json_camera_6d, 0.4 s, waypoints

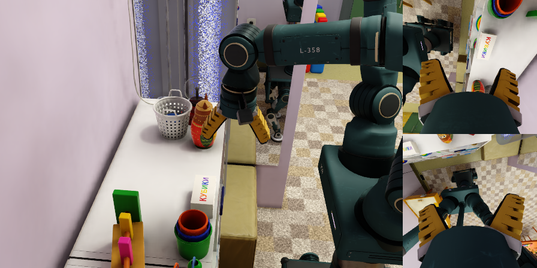R 196 -355 961, -1 82 58, 10 -57 81, 87. L 69 5 822, -2 82 58, -99 -7 7, 80. Camera 679, 1 -82 -58
{"right": {"position": [0.196, -0.355, 0.961], "rotation": [-0.995, -0.064, 0.079, 0.101, -0.572, 0.814], "gripper": 0.087}, "left": {"position": [0.069, 0.005, 0.822], "rotation": [-0.102, 0.573, -0.813, -0.995, -0.074, 0.073], "gripper": 0.080}}

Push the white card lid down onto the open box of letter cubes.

{"right": {"position": [0.196, -0.355, 0.961], "rotation": [-0.995, -0.064, 0.078, 0.101, -0.572, 0.814], "gripper": 0.087}, "left": {"position": [0.097, 0.002, 0.817], "rotation": [-0.104, 0.573, -0.813, -0.995, -0.070, 0.078], "gripper": 0.079}}
